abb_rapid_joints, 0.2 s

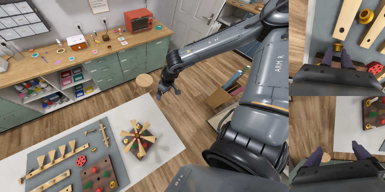R joints -30 128 9 126 -50 12 143, 370 -385 297, 0 0 -100, 0 100 0, 94. L joints -10 65 -22 107 -58 -34 2, 305 410 38, 10 -1 -99, 99 -10 10, 29. Torso joints 585. Base. Camera 209 -47 862, 37 -35 -86, -69 -72 0
T_ROB_R: MoveAbsJ [-30.5,127.8,9.1,125.7,-50.0,11.6,143.3], vmax, fine, tool0;
T_ROB_R: g_MoveTo 94.0;
T_ROB_L: MoveAbsJ [-10.1,64.7,-22.3,106.7,-57.7,-33.6,2.2], vmax, fine, tool0;
T_ROB_L: g_MoveTo 28.8;
Set_torso [584.5];
Set_base [0.0,0.0,0.0];

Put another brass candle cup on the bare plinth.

T_ROB_L: g_MoveTo 0.1;
Set_base [-0.1,-0.1,0.0];
